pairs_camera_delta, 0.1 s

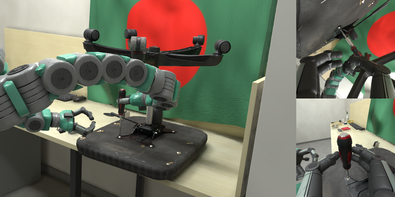R -106 9 1368, -68 5 73, 73 -10 68, 25, tips 0 -21 144, 12 21 146, -12 20 146. L -223 96 1326, 88 7 47, -23 -80 55, 12, tips 0 15 129, 12 -14 130, -12 -14 130. Camera 591, 7 -97 -25

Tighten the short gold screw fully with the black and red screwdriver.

R: position x=+0 y=+1 z=+0 grip=-15 thumb thumb_x=+0 thumb_y=+28 thumb_z=-13 index index_x=+0 index_y=-24 index_z=-10 middle middle_x=+0 middle_y=-21 middle_z=-9 | L: position x=+0 y=+0 z=+0 grip=+1 thumb thumb_x=+0 thumb_y=+0 thumb_z=+0 index index_x=+0 index_y=+0 index_z=+0 middle middle_x=+0 middle_y=+0 middle_z=+0
